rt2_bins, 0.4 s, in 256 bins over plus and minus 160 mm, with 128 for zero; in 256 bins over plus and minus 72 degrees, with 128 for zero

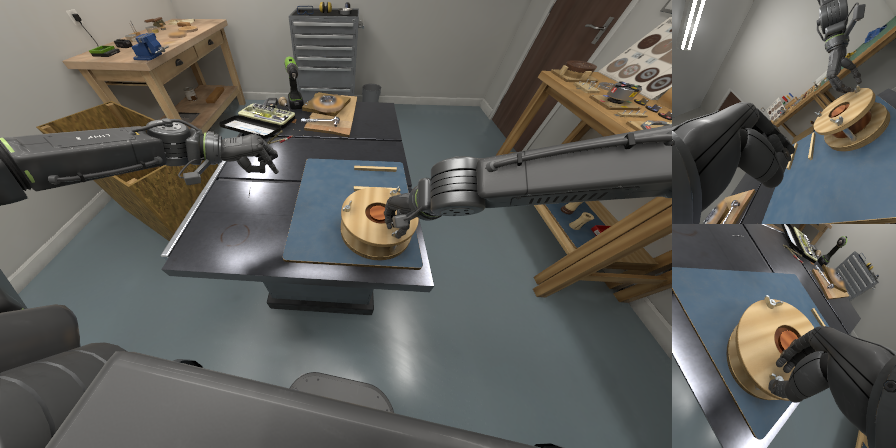R 455 -60 117, -9 -5 -99, 87 49 -11, 18, tips 13 25 104, 17 55 105, 3 56 105, -11 56 103, -23 58 92. L 527 237 185, 24 -52 -82, -35 74 -57, 0, tips 17 -37 67, 15 -40 105, 5 -37 62, -8 -34 56, -19 -33 50. Base. Camera 128 15 516, 62 11 -78, 18 -98 0

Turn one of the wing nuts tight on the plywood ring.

0 128 128 124 128 128 117 227 128 129 128 128 125 128 128 124 127 128 122 127 128 122 128 128 128 128 128 128 128 255 128 128 128 128 128 128 128 128 128 128 128 128 128 128 128 128 128 128
